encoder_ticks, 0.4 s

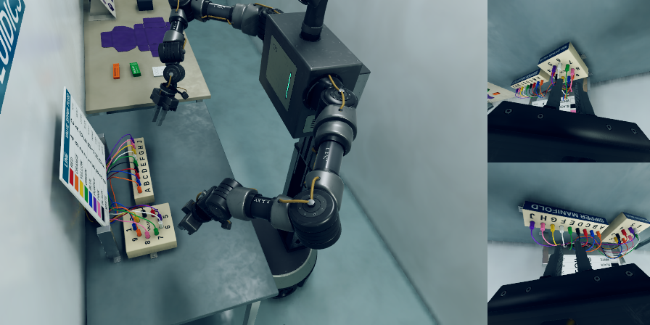R joints 90 44 -113 116 -41 -29 121, 545 -208 222, 46 27 -85, -50 87 1, 23. L joints 89 60 -111 113 -37 -11 90, 527 300 223, 37 -37 -85, 71 71 0, 23. Torso joints 921. Base. Camera 596 909 1155, -26 -63 -73, -95 30 8
3074,2545,758,3373,1577,1718,3429,23,3056,2735,783,3336,1625,1920,3076,23,921,0,0,2048

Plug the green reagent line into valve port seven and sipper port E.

done
